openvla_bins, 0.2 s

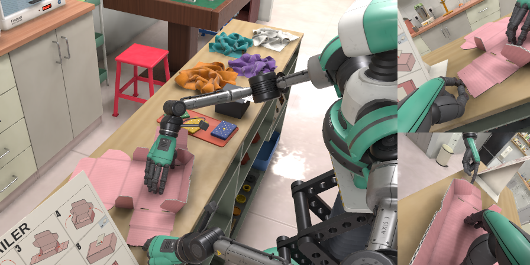R -103 144 1245, -7 82 57, -27 53 -80, 96, tips 15 -16 122, 21 104 125, 4 108 123, -13 107 122, -28 103 103. L -83 324 1020, -4 65 76, 96 24 -16, 0, tips 33 -78 95, 27 -110 122, 6 -40 64, -10 -37 59, -22 -38 54. Base. Camera 873, 5 -80 -59

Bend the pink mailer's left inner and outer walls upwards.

128 128 128 128 128 128 244 128 128 128 128 128 128 128 128 128 128 128 128 128 128 128 128 126 129 150 128 129 0 128 128 128 129 127 128 128 128 128 128 128 128 128 128 128 128 128 128
